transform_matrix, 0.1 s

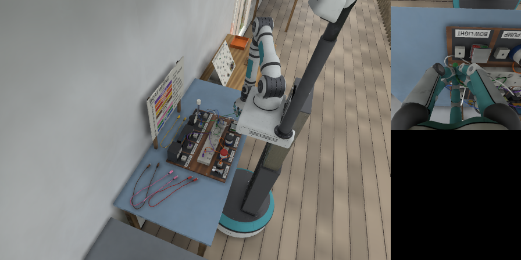R 219 -257 924, 11 -1 -99, 78 62 8, 1, tips 0 -7 144, 8 -2 144, 6 7 145, -6 7 145, -9 -2 145. Base. Camera 84 1070 2196, 22 -62 -76, -93 -38 4
matrix: -0.611 0.784 0.115 0.219 0.788 0.616 -0.012 -0.257 -0.080 0.083 -0.993 0.924; gripper: 0.001; thumb: 0.000 -0.007 0.144; index: 0.008 -0.002 0.144; middle: 0.006 0.007 0.145; ring: -0.006 0.007 0.145; little: -0.009 -0.002 0.145
base: 0.000 0.000 0.000

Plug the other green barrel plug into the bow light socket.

matrix: -0.597 0.794 0.117 0.211 0.800 0.599 0.014 -0.248 -0.060 0.102 -0.993 0.905; gripper: 0.036; thumb: 0.000 0.019 0.122; index: -0.027 0.009 0.107; middle: -0.017 -0.024 0.107; ring: 0.017 -0.024 0.107; little: 0.029 0.009 0.106
